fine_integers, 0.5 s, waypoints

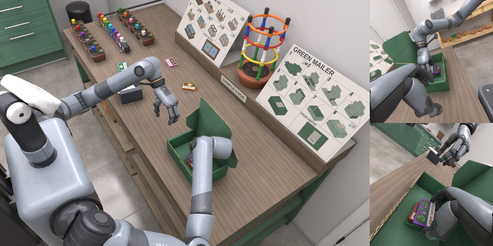R 550 1 843, 0 3 -100, 11 99 3, 58, tips 16 9 124, 27 89 125, 6 78 124, -13 42 57. L 493 189 937, -18 -13 -97, -39 92 -5, 56, tips 17 -10 124, 27 -83 124, 6 -83 125, -13 -40 66. Base. Camera 144 -531 1819, 35 56 -75, 86 -51 2
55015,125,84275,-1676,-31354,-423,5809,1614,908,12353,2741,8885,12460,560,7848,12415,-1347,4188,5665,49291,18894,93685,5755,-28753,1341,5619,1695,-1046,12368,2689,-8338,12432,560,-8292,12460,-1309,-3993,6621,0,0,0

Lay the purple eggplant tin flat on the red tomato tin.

55010,125,84237,-1673,-31365,-441,6081,1644,713,12355,2746,9043,12451,560,7947,12414,-1327,4113,5742,49273,18886,93699,5756,-28752,1339,5611,1686,-1075,12368,2738,-8329,12436,560,-8313,12438,-1319,-3995,6579,-5,1,0
